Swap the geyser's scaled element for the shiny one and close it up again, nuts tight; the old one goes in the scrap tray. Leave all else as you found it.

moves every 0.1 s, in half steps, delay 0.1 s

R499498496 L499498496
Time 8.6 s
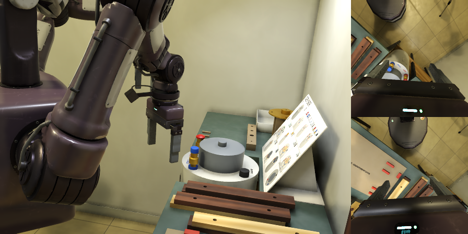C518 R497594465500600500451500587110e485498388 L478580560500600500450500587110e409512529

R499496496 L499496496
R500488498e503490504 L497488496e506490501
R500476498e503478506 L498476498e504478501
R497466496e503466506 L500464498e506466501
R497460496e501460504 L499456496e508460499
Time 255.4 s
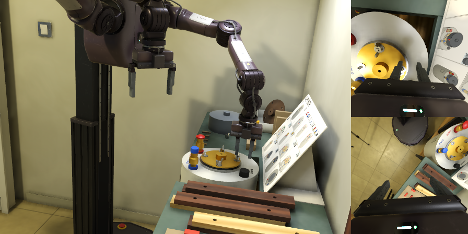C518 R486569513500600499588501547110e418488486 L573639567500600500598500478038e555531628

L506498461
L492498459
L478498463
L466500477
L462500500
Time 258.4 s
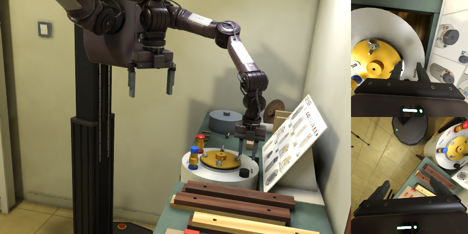C518 R486570512500600499588501547110e418488486 L576639564500600500598500479038e553532624

L476498463
L465500479
L462500500
L464498517
L472498532
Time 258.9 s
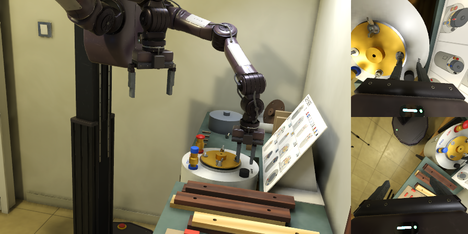C518 R486570512500600499588501547110e418488486 L571639556500600500598500479037e550533618

L486498544
L505500548
L519500546
L533498530
L538498509
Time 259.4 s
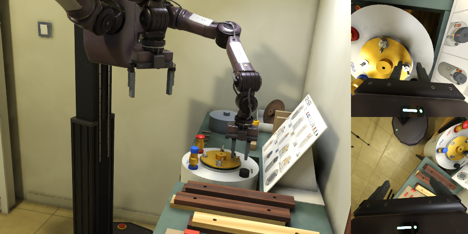C518 R486570512500600499588501547110e418488486 L569640565500600500598500479038e555532629

L533498489
L524498472
L508498460
L494498456
L476498463
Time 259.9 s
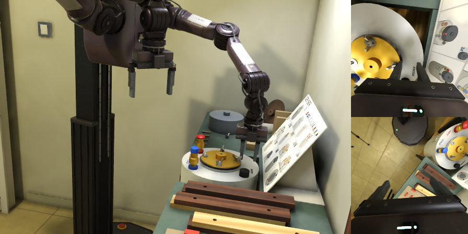C518 R486570512500600499588501547110e418488486 L576640562500600500598500479038e552534622

L464500477e487498478
L461500498
L464498515
L473498534
L486498542
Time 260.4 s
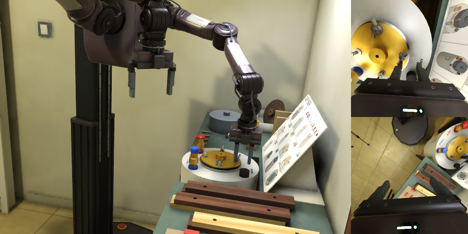C518 R486570512500600499588501547110e418488486 L569640557500600500598500479037e551533619

L491498534
L492500517
L495498505
hold
hold
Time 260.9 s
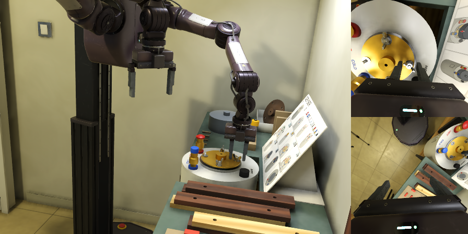C518 R486569513500600499588501547110e418488486 L566640563500600500598500479038e554532626

L501500504500500500462
hold
L499498504
hold
hold
